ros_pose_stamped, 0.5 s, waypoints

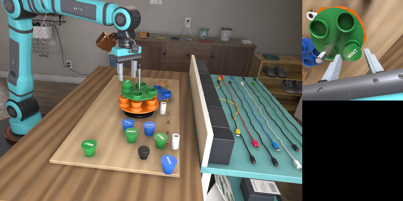R 721 -288 171, 0 -1 -100, -77 -64 0, 53. Camera 820 -1137 492, 0 89 -45, 100 2 4
pose: {position: {x: 0.7212, y: -0.2884, z: 0.1711}, orientation: {x: 0.906, y: -0.423, z: 0.001, w: 0.003}}
gripper: {position: 0.0534}

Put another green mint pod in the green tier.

pose: {position: {x: 0.7170, y: -0.4236, z: 0.1465}, orientation: {x: 0.828, y: -0.561, z: 0.001, w: 0.001}}
gripper: {position: 0.0584}
